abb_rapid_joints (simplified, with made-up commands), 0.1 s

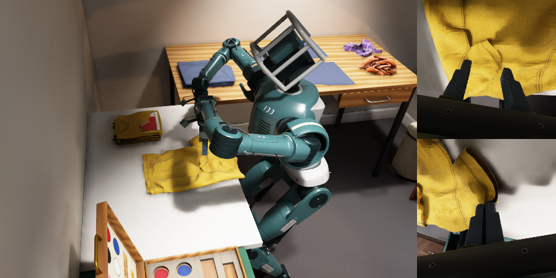R joints 109 86 -122 136 103 -60 -138, 290 -224 42, -1 47 -88, 1 -88 -47, 2. L joints 109 11 -100 109 106 -80 -98, 334 -19 109, 0 4 -100, -22 -97 -4, 42. Torso joints 301. Base. Camera 617 1120 1100, -20 -76 -63, -97 22 4
T_ROB_R: MoveAbsJ [109.3,86.1,-122.0,136.2,102.6,-60.0,-137.7], v10, fine, tool0;
T_ROB_R: g_MoveTo 1.9;
T_ROB_L: MoveAbsJ [109.0,10.8,-100.1,109.5,106.1,-80.3,-97.6], v10, fine, tool0;
T_ROB_L: g_MoveTo 42.3;
Set_torso [301.0];
Set_base [0.0,0.0,0.0];

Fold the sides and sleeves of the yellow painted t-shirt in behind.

T_ROB_R: MoveAbsJ [111.5,82.1,-120.0,137.3,102.9,-63.6,-131.6], v200, fine, tool0;
T_ROB_R: g_MoveTo 1.1;
T_ROB_L: MoveAbsJ [109.9,15.6,-101.0,110.3,106.5,-80.3,-100.3], v200, fine, tool0;
Set_base [-0.2,0.0,0.0];
